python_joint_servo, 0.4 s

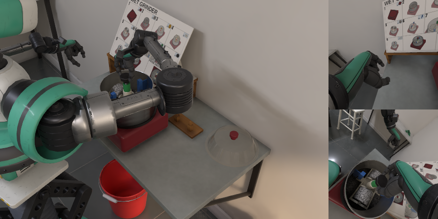R joints 92 33 -95 90 109 -53 -35, 482 9 270, 0 -1 -100, 9 100 -1, 24, tips 15 20 124, 16 74 125, 6 44 63, -10 41 57, -21 41 52. L joints 4 58 -11 111 32 -45 58, 527 321 196, 31 -29 -91, -92 -33 -20, 24, tips 15 -20 124, 15 -74 125, 6 -43 74, -10 -41 66, -21 -39 60. Torso joints 321. Base. Camera -285 -747 1050, 60 45 -67, 60 -80 0
right.servo_j([1.613, 0.572, -1.659, 1.575, 1.908, -0.927, -0.605])
right.gripper.move(0.024)
right.move_thumb(0.015, 0.020, 0.124)
right.move_index(0.016, 0.074, 0.125)
right.move_middle(0.006, 0.044, 0.063)
right.move_ring(-0.010, 0.041, 0.057)
right.move_little(-0.021, 0.041, 0.052)
left.servo_j([0.066, 1.008, -0.187, 1.943, 0.566, -0.784, 1.019])
left.gripper.move(0.024)
left.move_thumb(0.015, -0.020, 0.124)
left.move_index(0.015, -0.074, 0.125)
left.move_middle(0.006, -0.043, 0.074)
left.move_ring(-0.010, -0.041, 0.066)
left.move_little(-0.021, -0.039, 0.060)
torso.move(0.321)
base.move(0.000, 0.000, 0.000)

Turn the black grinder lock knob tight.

right.servo_j([1.844, 0.604, -1.932, 1.847, 1.341, -0.721, 0.579])
right.gripper.move(0.009)
right.move_thumb(0.018, 0.037, 0.121)
right.move_index(0.018, 0.054, 0.120)
right.move_middle(0.006, 0.045, 0.063)
right.move_ring(-0.010, 0.043, 0.056)
right.move_little(-0.021, 0.042, 0.051)
left.servo_j([0.068, 1.006, -0.189, 1.944, 0.563, -0.786, 1.020])
